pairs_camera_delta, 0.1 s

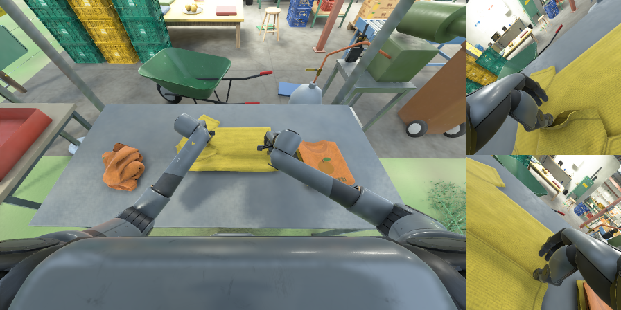R 169 -32 739, 0 52 85, 0 -85 52, 29, tips 17 24 124, 26 69 124, 6 69 124, -15 70 121. L -150 -90 775, -1 53 85, -1 85 -53, 28, tips 17 -24 124, 26 -69 125, 6 -69 125, -15 -69 121. Base. Head 0 58. Camera 650, 0 -53 -85

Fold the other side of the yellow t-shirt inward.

R: position x=+0 y=-20 z=+4 grip=+6 thumb thumb_x=-1 thumb_y=-3 thumb_z=-1 index index_x=+0 index_y=+3 index_z=+0 middle middle_x=+0 middle_y=+3 middle_z=+0 ring ring_x=+0 ring_y=+3 ring_z=+0 | L: position x=+0 y=-22 z=+1 grip=+11 thumb thumb_x=+0 thumb_y=+6 thumb_z=+0 index index_x=+1 index_y=-6 index_z=+0 middle middle_x=+0 middle_y=-6 middle_z=+0 ring ring_x=-1 ring_y=-6 ring_z=+0 | base forward=+0 left=+0 turn_left=+0.0 | head pan=-0.2 tilt=+0.0
